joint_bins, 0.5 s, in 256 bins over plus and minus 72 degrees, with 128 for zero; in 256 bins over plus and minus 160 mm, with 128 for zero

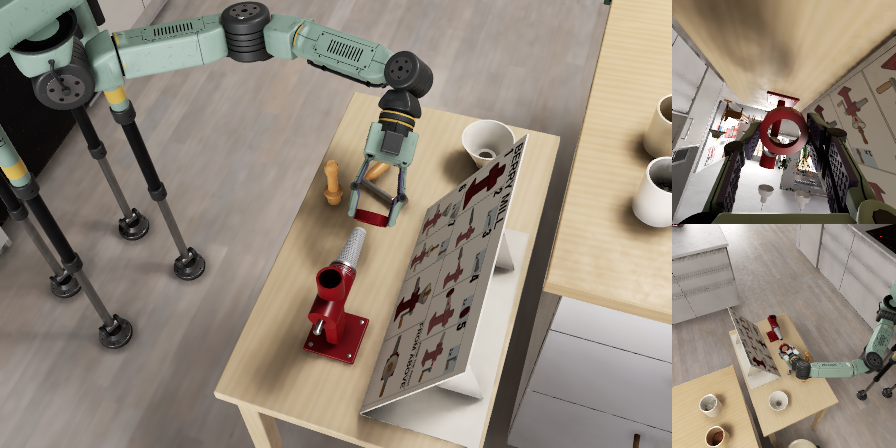R joints -63 86 77 61 43 79 -121, 852 160 108, 32 -80 -50, 86 47 -20, 56. Torso joints 596. Base. Camera 1354 -426 1178, -41 40 -82, 75 65 -5

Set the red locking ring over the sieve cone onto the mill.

128 111 117 127 111 124 131 107 128 128 128 128
